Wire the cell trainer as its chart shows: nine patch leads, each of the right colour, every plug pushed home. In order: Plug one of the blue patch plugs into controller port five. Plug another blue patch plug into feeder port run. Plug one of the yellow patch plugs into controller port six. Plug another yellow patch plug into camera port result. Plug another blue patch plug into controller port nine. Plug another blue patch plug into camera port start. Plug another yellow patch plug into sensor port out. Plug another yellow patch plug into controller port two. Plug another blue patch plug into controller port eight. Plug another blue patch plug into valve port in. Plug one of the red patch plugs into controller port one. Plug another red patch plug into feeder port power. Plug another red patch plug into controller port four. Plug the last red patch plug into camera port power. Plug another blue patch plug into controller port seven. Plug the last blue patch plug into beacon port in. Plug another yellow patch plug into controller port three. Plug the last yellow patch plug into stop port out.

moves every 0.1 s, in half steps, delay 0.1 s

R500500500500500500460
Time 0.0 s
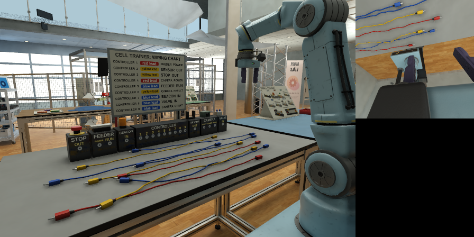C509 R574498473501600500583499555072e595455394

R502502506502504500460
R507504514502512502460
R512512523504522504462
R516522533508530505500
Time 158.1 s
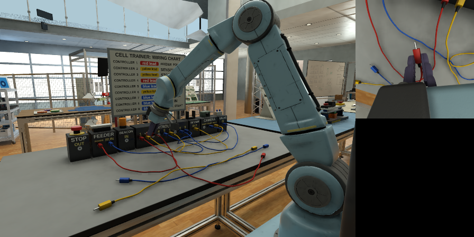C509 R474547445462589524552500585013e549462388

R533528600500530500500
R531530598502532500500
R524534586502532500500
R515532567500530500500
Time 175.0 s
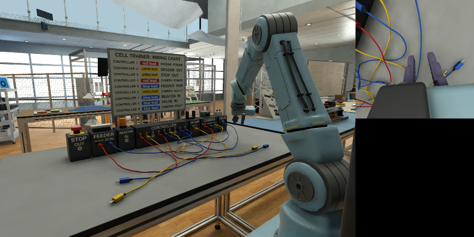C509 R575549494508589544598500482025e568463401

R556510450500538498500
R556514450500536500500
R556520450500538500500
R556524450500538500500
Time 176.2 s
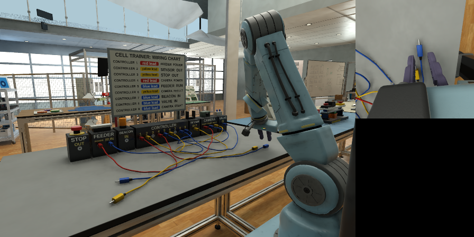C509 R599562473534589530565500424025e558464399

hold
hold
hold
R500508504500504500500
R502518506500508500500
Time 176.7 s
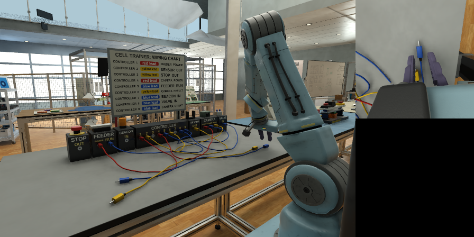C509 R599562473534589530566500425025e559464400

R502530506500510500500
R500534502500510500500
R500530502
R500520500500502500475
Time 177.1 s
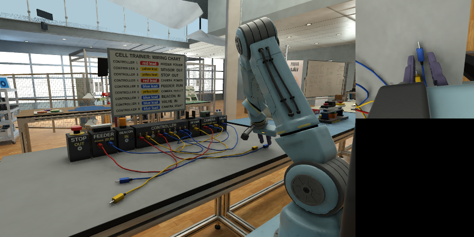C509 R600568474536589527560500420025e556467405

R502510498
R502502498
R502500498
hold
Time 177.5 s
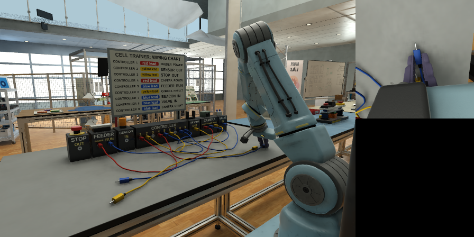C509 R600570474537589527559500420013e555469407

hold
hold
hold
R494488500500492500500
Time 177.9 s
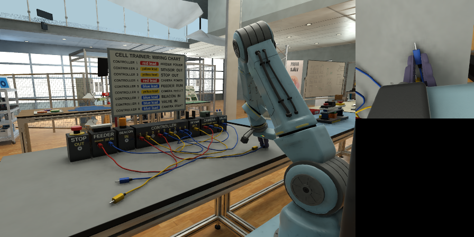C509 R600570474537589527559500420013e555469407

R488474499500484500500
R476460500500474500500
R460452505500468500500
R440444506500464500500
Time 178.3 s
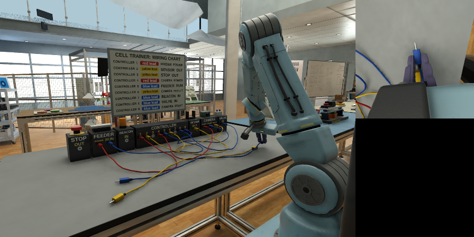C509 R596564474532589532571500429013e558465401

R424444508500464500500
R417450510500464500500
R411458513500464500500
R407464513500464500500
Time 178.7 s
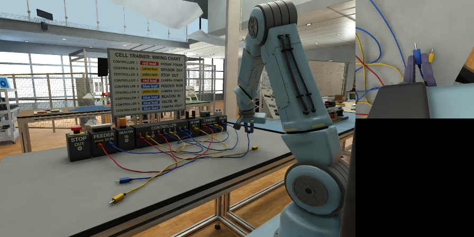C509 R579552476522589540587500452013e561460391

R407470513500464500500
R405478515500464502500
R403484515500464502500
R401492515500464500500
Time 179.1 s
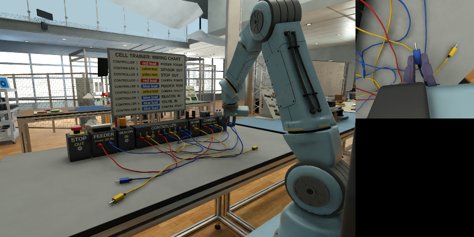C509 R558546479511589544597500477013e561459387

R399496515500464500500
R401502515500464500500
R401508517500464500500
R405516517500464500500
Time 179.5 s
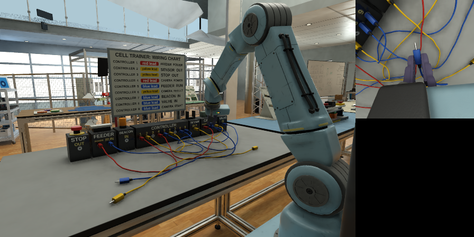C509 R536546483499589545600499505013e557461390

R405522519500464502500
R409528521500464502500
R411534523500464500500
R427536521500466500500
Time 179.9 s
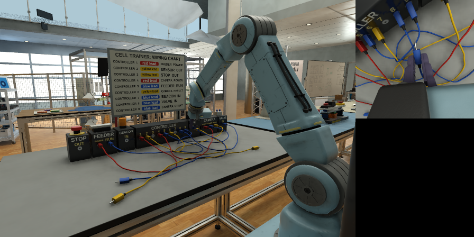C509 R515551488486589542595499532013e552465399

R443536520500466502500
R461530519502472502500
R477522516502480500500
R485512513500488500500
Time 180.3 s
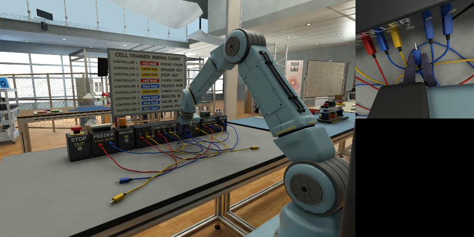C509 R504559492477589539585499553013e550472409

R491502515
hold
hold
hold
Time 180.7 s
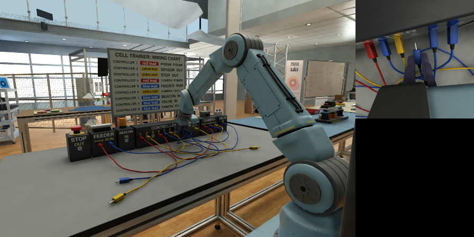C509 R502560494476589538583499556013e550474413

hold
hold
R500500502
R498502504
R498502506
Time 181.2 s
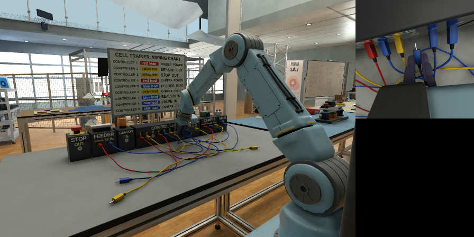C509 R502559494476589538583499556013e550474413

R497502508
R497502508
R495502508
R495500508
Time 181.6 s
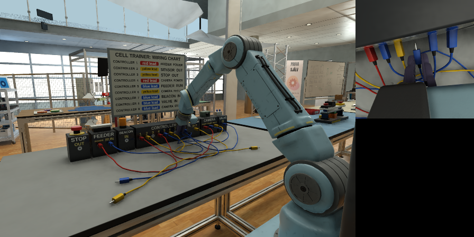C509 R501560496476589537583499556013e549475414

R495500508
R494500506
R494498506
R495500508
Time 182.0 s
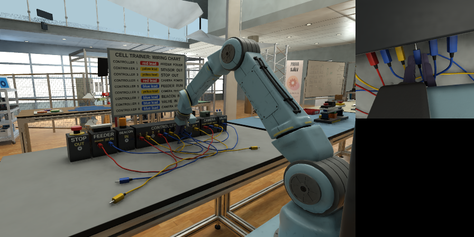C509 R500560497476589538583499556013e548476415

R493500511
R493500511
R493500511
R491500513
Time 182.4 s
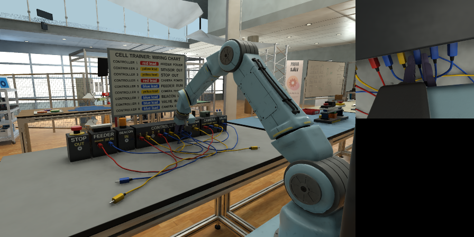C509 R499560499476590537583499555013e547478416

R491500515
R491500515
R491500513
R498502502500500500500
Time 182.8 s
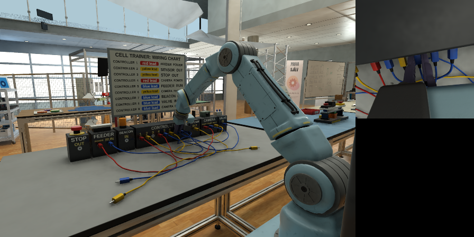C509 R499560500476590537583499555013e546479417

R498500502502498502500
hold
hold
R498500502
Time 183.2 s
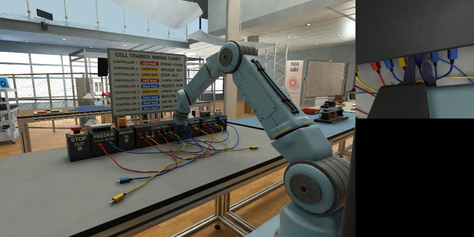C509 R499560500476590537583500556013e547478417

hold
R500500500500500500500
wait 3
R500500500500500500514
R500500500500500500508
hold
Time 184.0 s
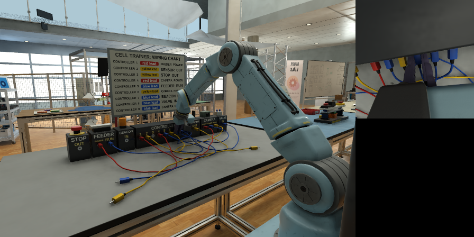C509 R499560500476590537583500556015e547478417

hold
hold
R500496500
R498492496502500500500
R500480494
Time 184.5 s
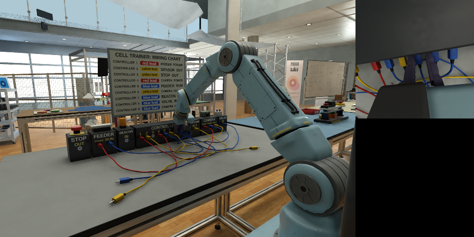C509 R499560500476590537583500556021e547478417

R501470492500500500504
R498462472500494500500
R490462441500486500500
R480468415500478500500
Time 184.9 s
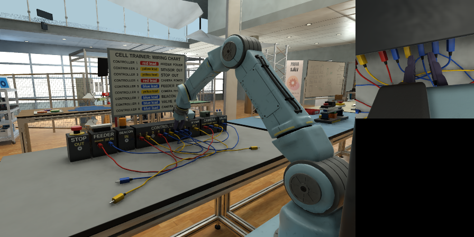C509 R498553495474589537581499558025e548475413

R471478402500470500500
R464488398500464500500
R464492396500464500500
R465496400500464500500
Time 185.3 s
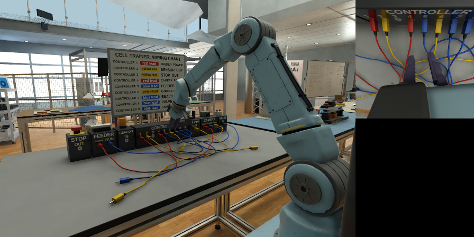C509 R491548474467589530566499576025e553467402

R462498396500464500500
R465500400498464500500
R465502400498464500500
R465504400500466500500
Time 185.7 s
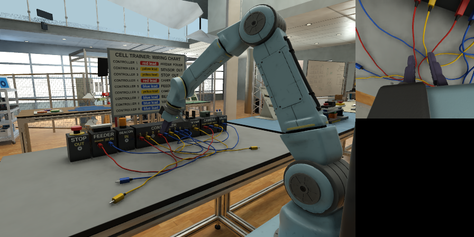C509 R483548451460589520543499591025e557462394

R462504396500464500500
R462506398498464500500
R462508398498464500500
R464510398500464500500
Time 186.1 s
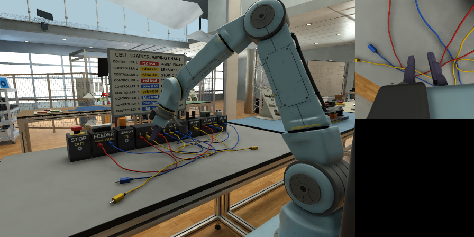C509 R476549431456589509520499598025e557460390

R465514400500464500500
R464518398500464502500
R465524402498466500500
R470528414498466500500
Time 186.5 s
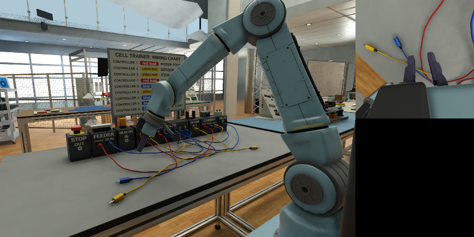C509 R467553406455589496489499599025e554460388

R475532430500464500500
R485532453500470500500
R492530473498478500500
R493522488498488500500
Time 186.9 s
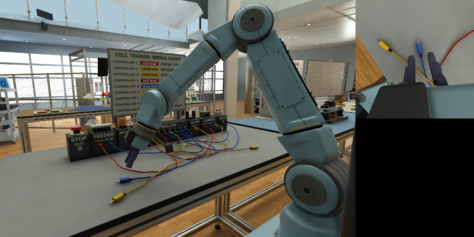C509 R462560393458589485465500594025e548464392

R490514497
R492506499
hold
hold
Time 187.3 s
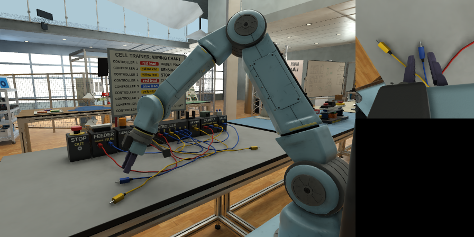C509 R460562392458589483462500593025e545466395

R496510502
R494520504500502500500
R496530504500504500500
R500534502500504502500
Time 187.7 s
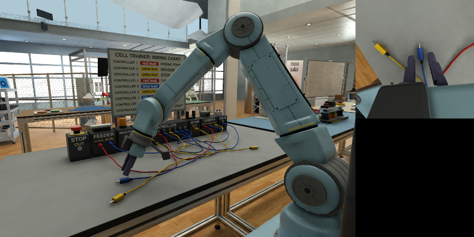C509 R460565392458589483463500593025e544467396

R500530502
R500520500500502500475
R498508500
R498502502
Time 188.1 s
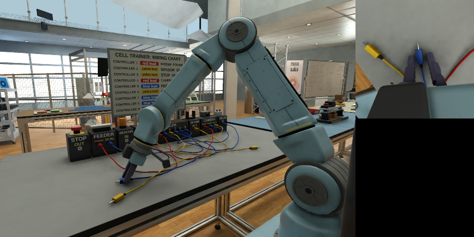C509 R460571392457589484465500594019e541469398

hold
R500500502
hold
hold
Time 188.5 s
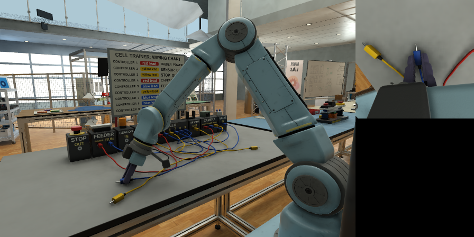C509 R460571393457589484465500594013e541469398

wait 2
R500490502502506500500
R502478506502516500500
R503464514500524500500
R502454524500532500500
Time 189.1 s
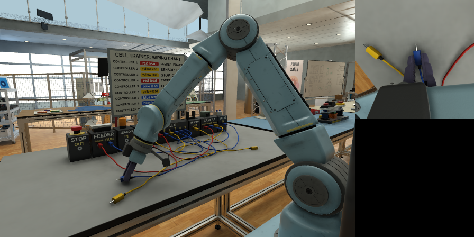C509 R460568393456589487470499595013e542467395

R498444534500534500500
R497440544500534500500
R494446557500534498500
R493450563500536500500
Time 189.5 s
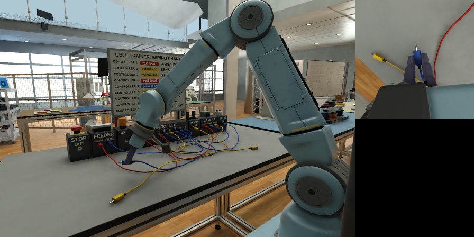C509 R460557401454589498495500600013e546462385

R491458569500534500500
R489466575500534500500
R488478577500534500500
R486486579500536500500
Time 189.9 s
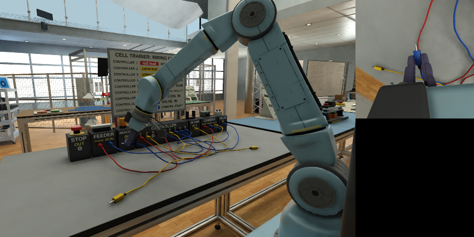C509 R458547416456589510521500598013e546461383

R486496577502536500500
R486506577502534498500
R484516577500534500500
R484526577500536500500
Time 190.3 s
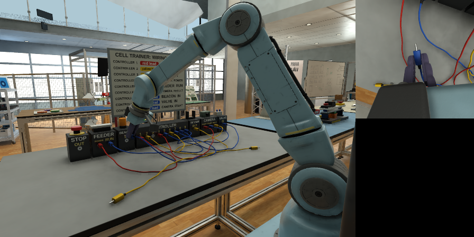C509 R455546433460589522547499588013e539465385

R483534571500534500500
R485538565500534500500
R486538555502536500500
R487534541502534500500
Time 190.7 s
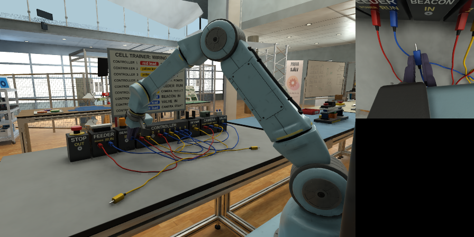C509 R451553449468589531568500573013e528473390

R488528529500528500500
R491520521500520500500
R493510515
R491504513500502500500
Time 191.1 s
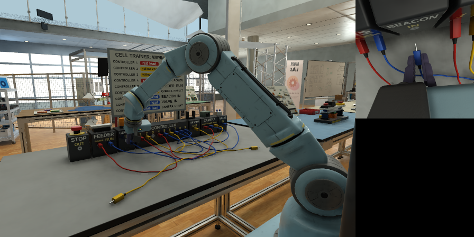C509 R449559457475589538582499557013e519479390

R495500510
hold
hold
hold
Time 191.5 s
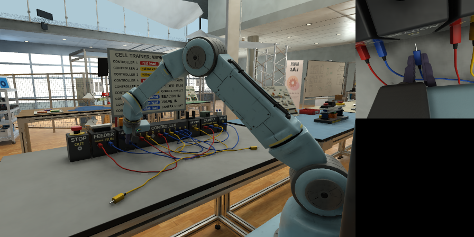C509 R448560459475589538583499556013e517481391

hold
R500500504
R499500508
R497500510
R495500508
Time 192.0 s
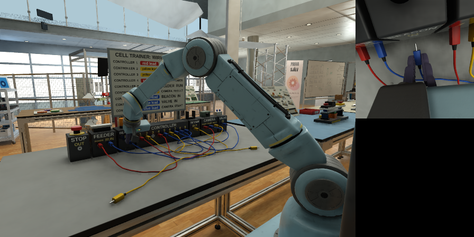C509 R448560459475589538583499556013e517481392

R495500508
R495500508
R495500508
R495500508
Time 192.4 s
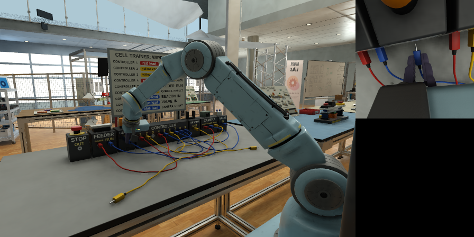C509 R447560461475589538583499556013e517482393

R495500508
R495500508
R493498509
R493498511500500500500
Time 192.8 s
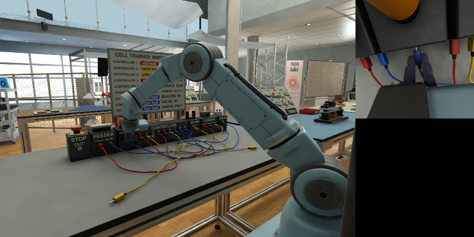C509 R446560463476589537583499556013e516484395

R493498511
R493498511
R491500513
R489500515
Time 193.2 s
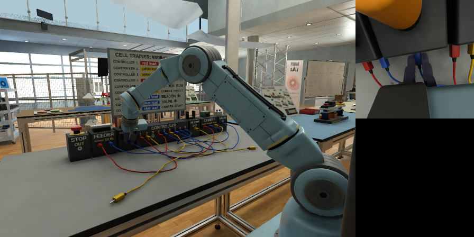C509 R445560464476590537583499556013e515485396

R489498515
R498502500500500500500
R498500502502500502500
hold
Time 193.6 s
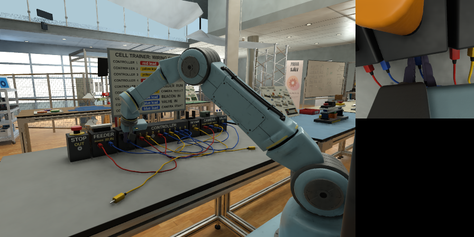C509 R444560465477590536583499555013e514486396

hold
hold
hold
R500500500500500500500
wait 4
R500500500500500500514
R500500500500500500508
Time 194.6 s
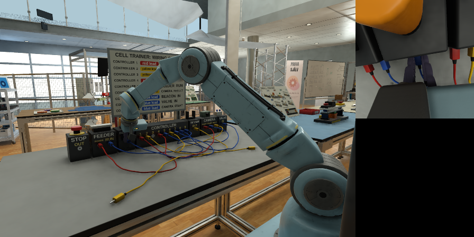C509 R444560465476590537583499555013e515486396

hold
hold
R500498500
R500494496
